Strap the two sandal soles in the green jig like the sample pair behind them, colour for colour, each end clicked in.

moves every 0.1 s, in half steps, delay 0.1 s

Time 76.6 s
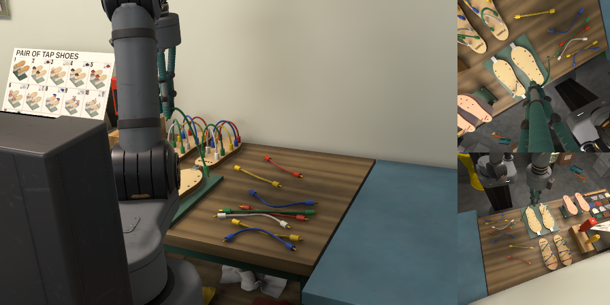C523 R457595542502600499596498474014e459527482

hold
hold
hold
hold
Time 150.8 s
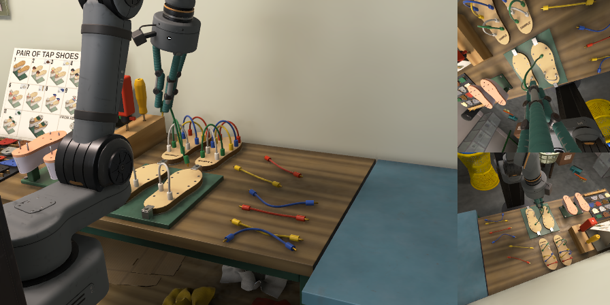C523 R456596551477597510597524490014e447525490

R447498548510452478500
R463498535507466486500
R483500515503482492500
R495500504
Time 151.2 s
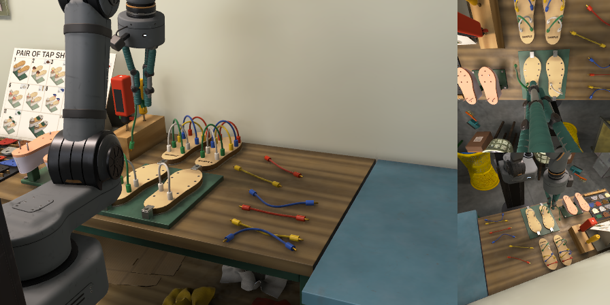C523 R444595562490599511596506528014e438526495

hold
hold
hold
hold
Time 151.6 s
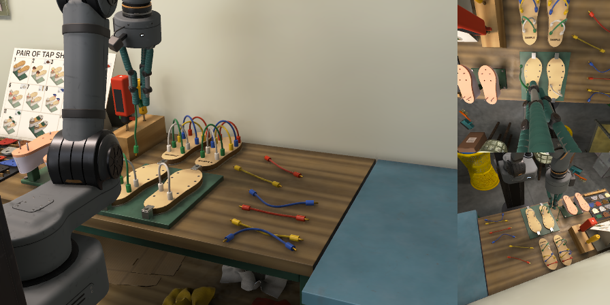C523 R443596562491599511595505530014e437526495

hold
hold
hold
hold
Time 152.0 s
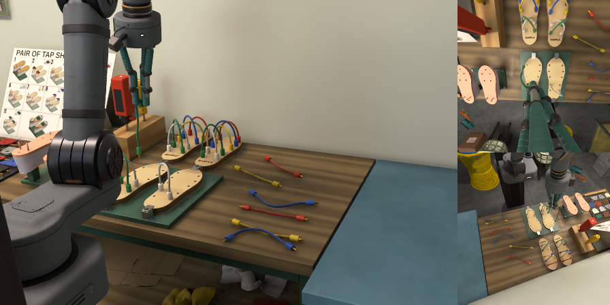C523 R443596562491599511595505530014e437526495

hold
hold
hold
hold
